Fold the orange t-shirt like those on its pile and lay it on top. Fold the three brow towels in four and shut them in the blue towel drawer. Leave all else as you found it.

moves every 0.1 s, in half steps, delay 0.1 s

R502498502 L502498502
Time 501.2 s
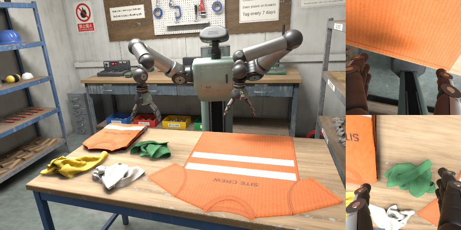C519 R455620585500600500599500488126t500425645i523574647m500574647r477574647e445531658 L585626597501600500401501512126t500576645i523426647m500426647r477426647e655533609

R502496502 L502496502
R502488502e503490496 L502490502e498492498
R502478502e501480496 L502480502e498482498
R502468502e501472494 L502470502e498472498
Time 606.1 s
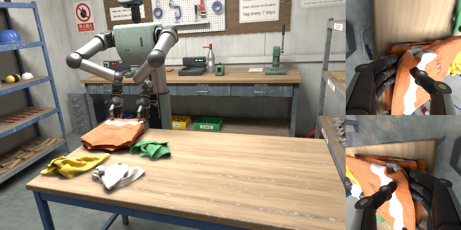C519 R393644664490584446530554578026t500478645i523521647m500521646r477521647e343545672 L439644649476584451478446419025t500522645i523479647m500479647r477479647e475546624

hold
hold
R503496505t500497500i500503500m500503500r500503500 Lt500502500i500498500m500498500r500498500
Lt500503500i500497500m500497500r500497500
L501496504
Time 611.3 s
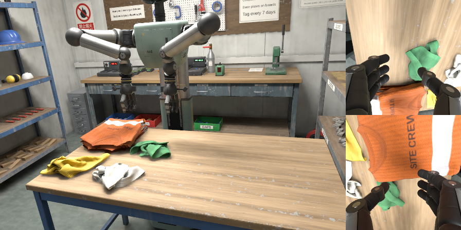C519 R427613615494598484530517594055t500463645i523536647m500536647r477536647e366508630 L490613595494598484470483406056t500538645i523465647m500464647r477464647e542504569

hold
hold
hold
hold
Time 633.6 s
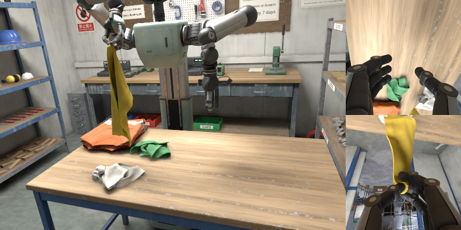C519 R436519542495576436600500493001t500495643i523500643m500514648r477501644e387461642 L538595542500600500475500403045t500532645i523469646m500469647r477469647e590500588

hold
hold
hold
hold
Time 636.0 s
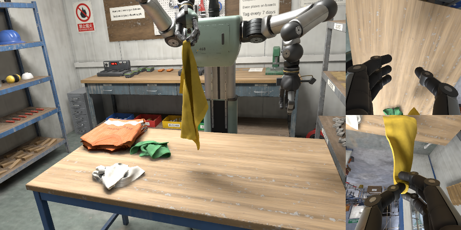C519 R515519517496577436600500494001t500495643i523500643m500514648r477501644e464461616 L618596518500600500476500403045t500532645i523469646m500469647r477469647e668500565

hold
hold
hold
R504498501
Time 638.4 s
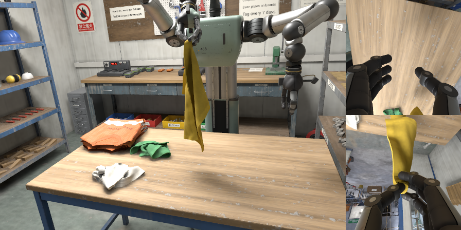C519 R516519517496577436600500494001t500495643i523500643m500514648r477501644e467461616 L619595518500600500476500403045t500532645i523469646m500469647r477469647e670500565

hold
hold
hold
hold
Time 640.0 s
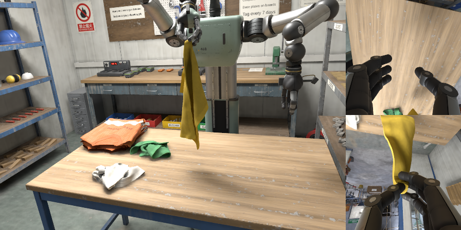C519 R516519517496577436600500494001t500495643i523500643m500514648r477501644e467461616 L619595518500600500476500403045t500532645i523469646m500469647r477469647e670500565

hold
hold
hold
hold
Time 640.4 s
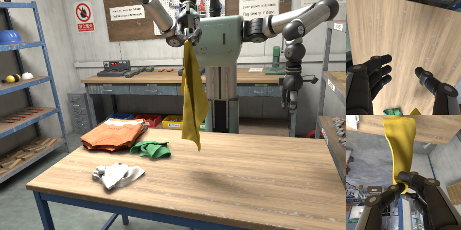C519 R516519517496577436600500494001t500495643i523500643m500514648r477501644e467461616 L619595518500600500476500403045t500532645i523469646m500469647r477469647e670500565

hold
hold
hold
hold
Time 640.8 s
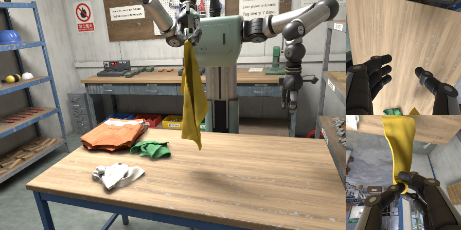C519 R516519517496577436600500494001t500495643i523500643m500514648r477501644e467461616 L619595518500600500476500403045t500532645i523469646m500469647r477469647e670500565

hold
hold
hold
hold
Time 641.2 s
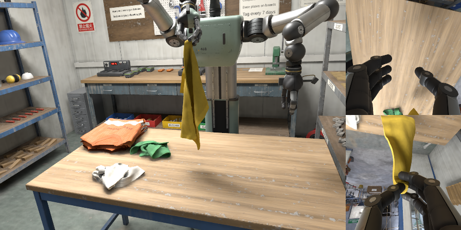C519 R516519517496577436600500494001t500495643i523500643m500514648r477501644e467461616 L619595518500600500476500403045t500532645i523469646m500469647r477469647e670500565

hold
hold
hold
hold
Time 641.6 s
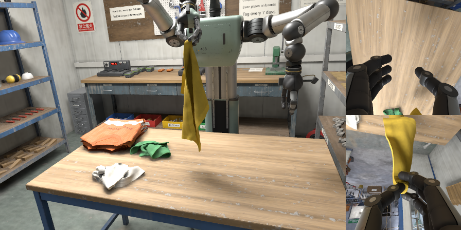C519 R516519517496577436600500494001t500495643i523500643m500514648r477501644e467461616 L619595518500600500476500403045t500532645i523469646m500469647r477469647e670500565

hold
hold
hold
hold
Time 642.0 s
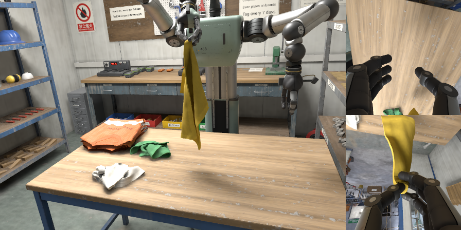C519 R516519517496577436600500494001t500495643i523500643m500514648r477501644e467461616 L619595518500600500476500403045t500532645i523469646m500469647r477469647e670500565

hold
hold
hold
hold
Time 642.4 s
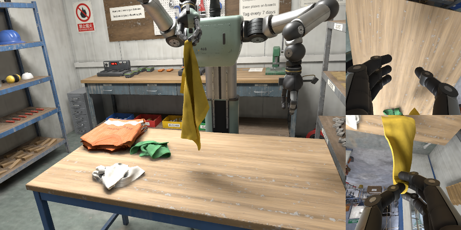C519 R516519517496577436600500494001t500495643i523500643m500514648r477501644e467461616 L619595518500600500476500403045t500532645i523469646m500469647r477469647e670500565

hold
hold
R508500501499490504500 L501498504500494500500
R521502498500480510500 L503498505500488500500
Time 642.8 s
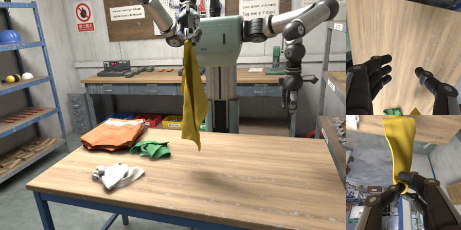C519 R516519517496577436600500494001t500495643i523500643m500514648r477501644e467461616 L619595518500600500476500403045t500532645i523469646m500469647r477469647e670500565

R530502493500478512500 L503500505500486500500
R534502492500478512500 L503500507500486500500
R538504491500478512500 L505500507500486500500
R543504489500476512500 L505500507500486500500
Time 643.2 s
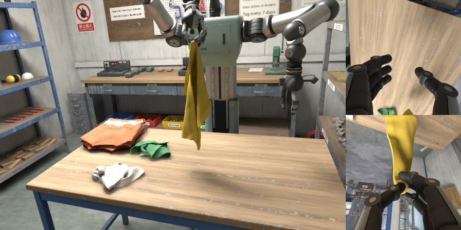C519 R522520515499577436599508509001t500496643i523500643m500514648r477501644e469461614 L620596518500600500485500401045t500532645i523469646m500469647r477469647e671500565

R545504488500476512500 L505500507500488500500
R549504487500478512500 L505500507498488500500
R553506485500478510500e544500480 L507500507498486500500
R553508485500476510500 L507500507500486500500
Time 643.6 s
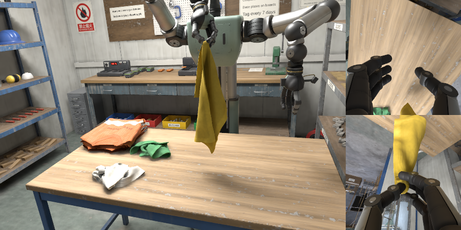C519 R533522512503577436595517526001t500496643i523500643m500514648r477501644e476461609 L621596519500600500495500400045t500532645i523469646m500469647r477469647e673501566

R553506485500476512500 L507500507500486500500
R553506485500478512500 L504500509500486500500
R553506485498478510500 L504500509500486500500
R553506485500476512500 L507500507500486498500
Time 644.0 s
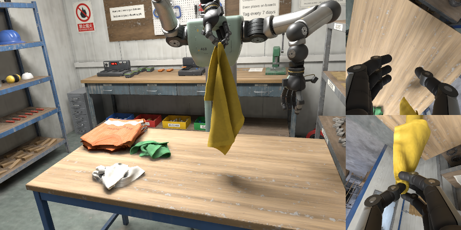C519 R545524508507578438587525542001t500496643i523500643m500515648r477500644e486462606 L623597520500600500506500400045t500532645i523469646m500469647r477469647e674502567

R549506487500478512500 L507500507500488498500
R547504486500478510500 L505500507500488500500
R545504488500476510500 L505500507500486500500
R541502489498476512500 L505500507500486500500
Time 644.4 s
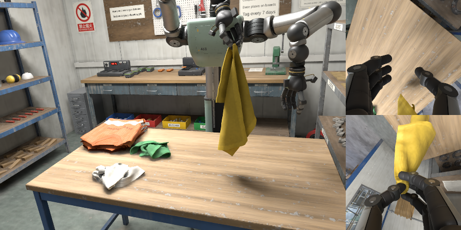C519 R557525504511579440576532556001t500496642i523500643m500515649r477500644e496463602 L624597521500600500516500401045t500532645i523469646m500469647r477469647e675503568

R536502492498478512500e544504494 L503500507500486500500
R530502493500478512500 L503498505500486500500
R523500496500478512500m500484494 L503498505500486500500
R517500497500478510500 L501498504500488500500
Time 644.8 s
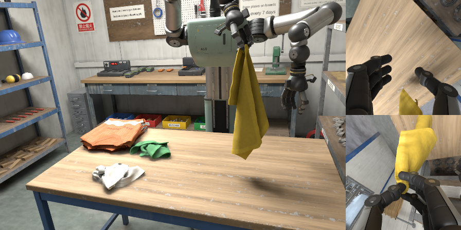C519 R565526501514580442562539568001t500496642i523500643m500515649r477500644e504464601 L626598522500600500526500404045t500532645i523469646m500469647r477469647e676504569

R508500501
R499500504500496502500 L497498504498498500500
hold
hold
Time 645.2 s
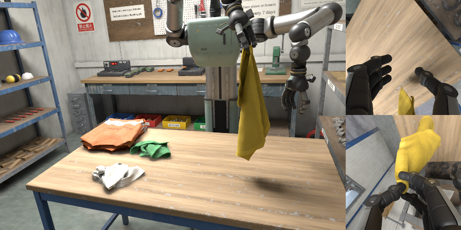C519 R568527500516581444553541574001t500496642i523500643m500515649r477500644e507465600 L626598522500600500532500405045t500532645i523469646m500469647r477469647e677505569

hold
hold
hold
hold
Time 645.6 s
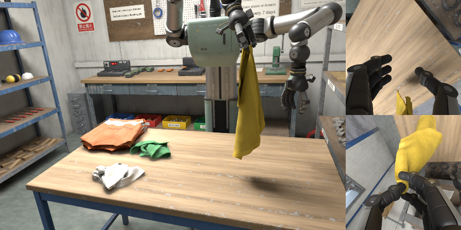C519 R568527500516581443553541574001t500496642i523500643m500515649r477500644e507465600 L626598522500600500532500405045t500532645i523469646m500469647r477469647e677505569

hold
hold
hold
hold
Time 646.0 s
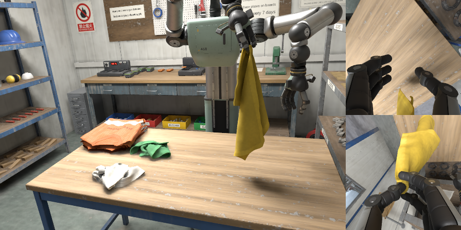C519 R568527500516581443553541574001t500496642i523500643m500515649r477500644e507465600 L626598522500600500532500405045t500532645i523469646m500469647r477469647e677505569

hold
hold
hold
hold
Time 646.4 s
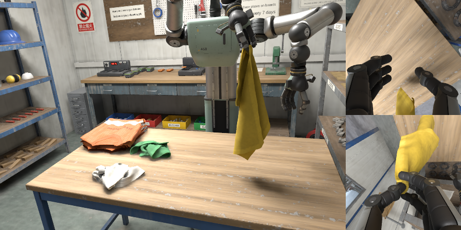C519 R568527500516581443553541574001t500496642i523500643m500515649r477500644e507465600 L626598522500600500532500405045t500532645i523469646m500469647r477469647e677505569

hold
hold
hold
hold
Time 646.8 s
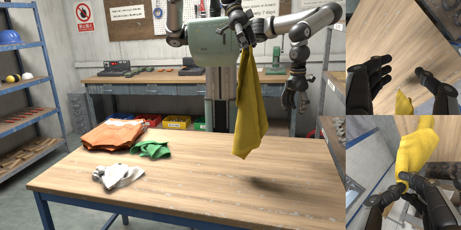C519 R568527500516581443553541574001t500496642i523500643m500515649r477500644e507465600 L626598522500600500532500405045t500532645i523469646m500469647r477469647e677505569

hold
hold
hold
hold
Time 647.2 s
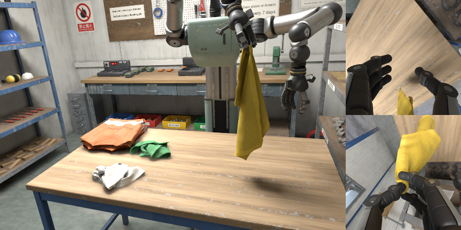C519 R568527500516581443553541574001t500496642i523500643m500515649r477500644e507465600 L626598522500600500532500405045t500532645i523469646m500469647r477469647e677505569

hold
hold
hold
hold
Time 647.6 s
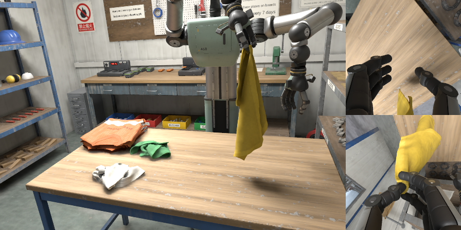C519 R568527500516581443553541574001t500496642i523500643m500515649r477500644e507465600 L626598522500600500532500405045t500532645i523469646m500469647r477469647e677505569

hold
hold
hold
hold
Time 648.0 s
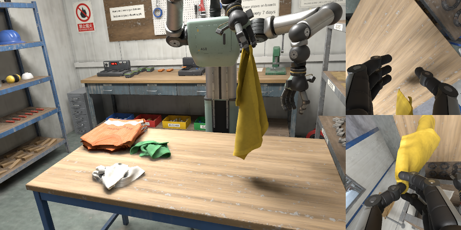C519 R568527500516581443553541574001t500496642i523500643m500515649r477500644e507465600 L626598522500600500532500405045t500532645i523469646m500469647r477469647e677505569

hold
hold
hold
hold
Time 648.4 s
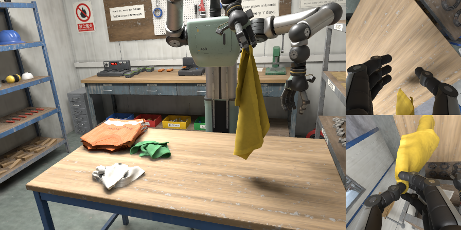C519 R568527500516581443553541574001t500496642i523500643m500515649r477500644e507465600 L626598522500600500532500405045t500532645i523469646m500469647r477469647e677505569

hold
hold
hold
hold
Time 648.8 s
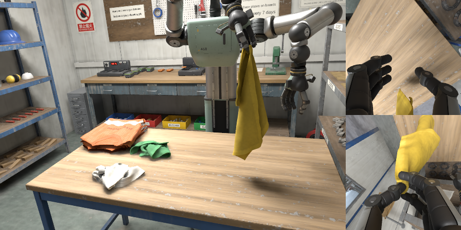C519 R568527500516581443553541574001t500496642i523500643m500515649r477500644e507465600 L626598522500600500532500405045t500532645i523469646m500469647r477469647e677505569

hold
hold
hold
hold
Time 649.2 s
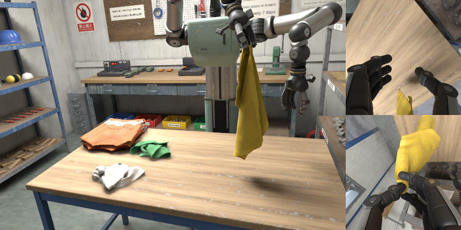C519 R568527500516581443553541574001t500496642i523500643m500515649r477500644e507465600 L626598522500600500532500405045t500532645i523469646m500469647r477469647e677505569

hold
R504502511502500500500
R509506520
R513508527502502500500
R515508531504502499500
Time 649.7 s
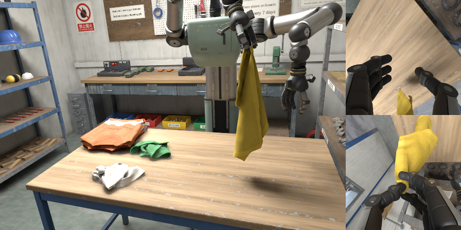C519 R569528502516582444553541575001t500496642i523500643m500515649r477500644e507465600 L626598522500600500532500405045t500532645i523469646m500469647r477469647e677505569

R516512535504502499500
R516514535504502501500
R516516535504502501500
R514518535
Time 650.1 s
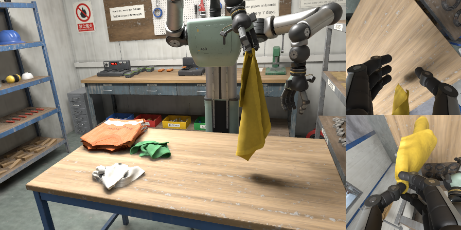C519 R573531509515583447554538575001t500496642i523500643m500515649r477500644e508464601 L626598522500600500532500405045t500532645i523469646m500469647r477469647e677505569

R511518530504500499500
R506518525506500499500
R498522522506502501500
R492524519506504503500
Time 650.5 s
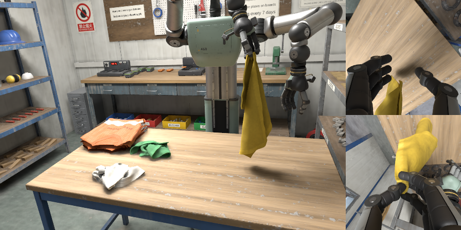C519 R575536515515585450555535576001t500496642i523500643m500515649r477500644e507464601 L626598522500600500532500405045t500532645i523469646m500469647r477469647e677505569

R485528518508504503500
R478532518509504504500e499506494
R468534519508506501500e489506494
R464536518508504501500
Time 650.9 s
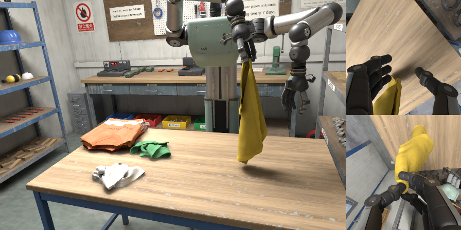C519 R572543518511588454556532576001t500496642i523500643m500515649r477500644e507465600 L626598522500600500532500405045t500532645i523469646m500469647r477469647e677504569

R456542518508504503500
R452542518508504503500
R450544519508504501500
R446546519508504501500
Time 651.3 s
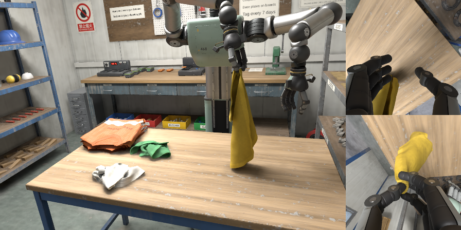C519 R562552521508591459558529576001t500496642i523500643m500515649r477500644e501467598 L626598522500600500532500405045t500532645i523469646m500469647r477469647e677504569

R444546518508504503500
R442548518509504504500
R442550518508506503500e470516495
R442550518508506503500
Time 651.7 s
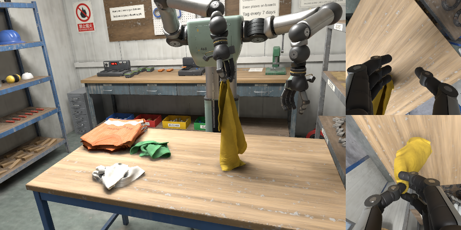C519 R550563525505593465560525576001t500496642i523500643m500515649r477500644e492471597 L626598522500600500532500405045t500532645i523469646m500469647r477469647e677504569

R444548518508504503500
R444546518508504501500
R446548519508504501500
R448546517508504503500
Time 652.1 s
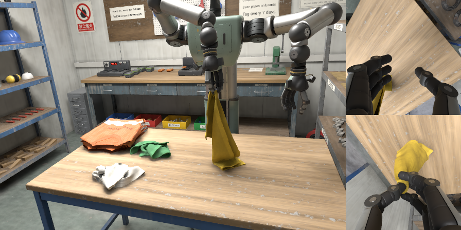C519 R538574528502595470563522575001t500496642i523500643m500515649r477500644e485475596 L626598522500600500532500405045t500532645i523469646m500469647r477469647e677505569

R450546517508506501500
R452548518508508499500
R448552519508508499500e474526495
R445556521508508499500e474526497
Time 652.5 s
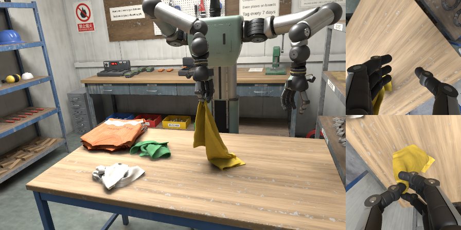C519 R527585531500597476566518573001t500496642i523500643m500515649r477500644e478480595 L626598522500600500532500405045t500532645i523469646m500469647r477469647e677505569

R443558520508508499500
R442558520508506499500
R442558520508506499500
R443558520506508499500
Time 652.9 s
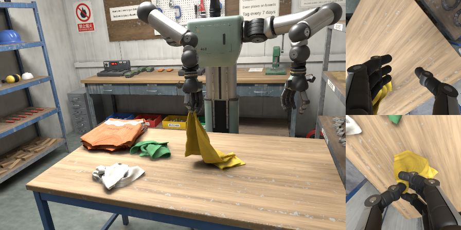C519 R515598535499598482570513570001t500497642i523500643m500515649r477500644e471486594 L626598522500600500532500405045t500532645i523469646m500469647r477469647e677505569

R443558520506508499500
R443558520508508499500
R446554519508508499500e465552502
R450552517509508497500e465554504
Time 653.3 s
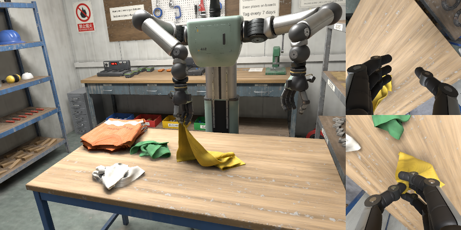C519 R503611539499599488574509567001t500497642i523500643m500515649r477500644e464495595 L626598522500600500532500405045t500532645i523469646m500469647r477469647e677505569

R452550516507508497500e469556504
R457544515506508499500e477550504
R461538515508508499500
R467532512508508499500
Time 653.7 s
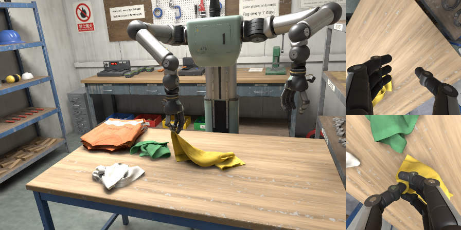C519 R493622542500600494578504562001t500497642i523500643m500515649r477500644e457506596 L626598522500600500532500405045t500532645i523469646m500469647r477469647e677505569

R474526509508508499500
R480520509506506499500
R489510506504504501500
hold
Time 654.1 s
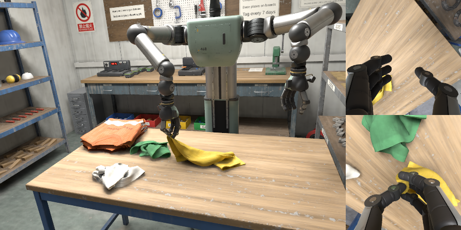C519 R488628544500600500581500558001t500497642i523500643m500515649r477500644e456511596 L626598522500600500532500405045t500532645i523469646m500469647r477469647e677505570

R499498504500500500500
hold
hold
hold
L483506503500504500500
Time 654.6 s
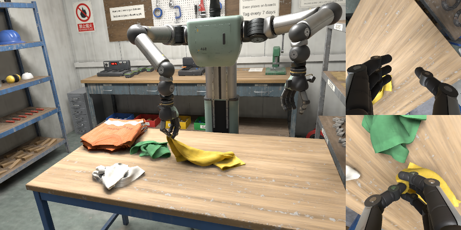C519 R488628544500600500581500558001t500497642i523500643m500515649r477500644e456511596 L626598522500600500532500405045t500532645i523469646m500469647r477469647e677505569

L467514502500508500500t500501500
L455520504500508500500e461488469
L447524503500508500500e457492466
L438528503500510500500
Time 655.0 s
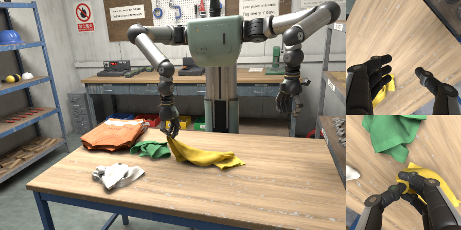C519 R488628544500600500581500558001t500497642i523500643m500515649r477500644e456511596 L619602522500600500527500404046t500532645i523469646m500469647r477469647e673503566

L432534504500510500500i500499500m500499500r500499500
L428534503500508500500
L426536503500508502500
L422538504500510502500
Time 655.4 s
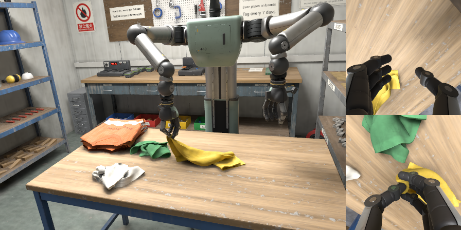C519 R488628544500600500581500558001t500497642i523500643m500515649r477500644e456511596 L604609522501600501520500402046t500533645i523469646m500468647r477469647e662505557

L422538506498510500500t500501500i500499500e428512462
L422536504498510500500e425512466
L424536505500510500500
L430534504500508502500
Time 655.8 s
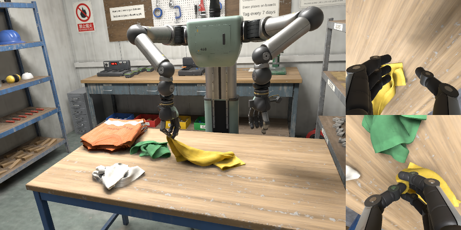C519 R488628544500600500581500558001t500497642i523500643m500515649r477500644e456511596 L588618522501600500513500401047t500533645i523468646m500468647r477468647e647508549

L434532504500508502500t500501500i500499500m500499500r500499500
R500498502 L444528504500510500500
L451524503498510500500t500501500
L461518503498508502500t500501500r500499500
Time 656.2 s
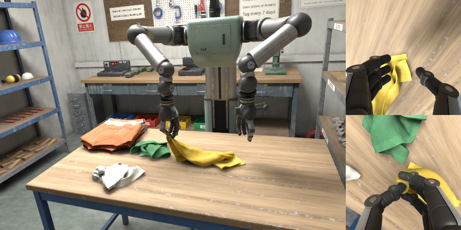C519 R488628544500600500581500558001t500497642i523500643m500515649r477500644e456511596 L574625522501600501506500400048t500534645i523468646m500468647r477468647e633513545

L471512503500508502500
L486506501
L495502503500502500500
L502498502
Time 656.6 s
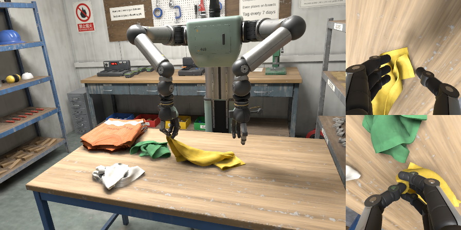C519 R488628544500600500581500558001t500497642i523500643m500515649r477500644e456511596 L569628522500600500501500400049t500534645i523467646m500468647r477467647e627515544

hold
hold
hold
L496508501498506500500t500501500i500499500m500499500r500499500
L490518500498512500500t500502500i500498500m500498500
